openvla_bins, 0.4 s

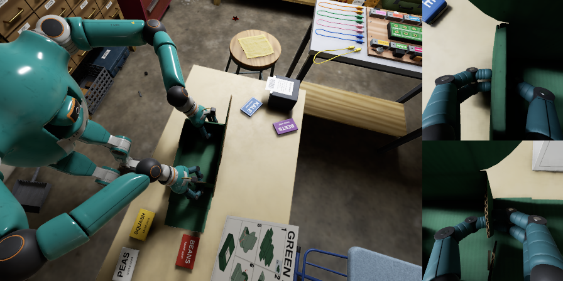R -35 166 741, 61 34 71, -11 93 -35, 0, tips 0 -10 129, 12 5 131, -12 6 133. L 12 -44 853, 54 46 71, -19 88 -43, 5, tips 0 14 128, 12 -8 130, -12 -8 130. Base. Camera 769, 0 -42 -91

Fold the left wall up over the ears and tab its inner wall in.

129 128 129 123 154 120 0 128 128 128 128 128 128 128 129 129 130 132 132 129 128 129 0 128 128 128 128 128 128 128 128 128 128 128 128
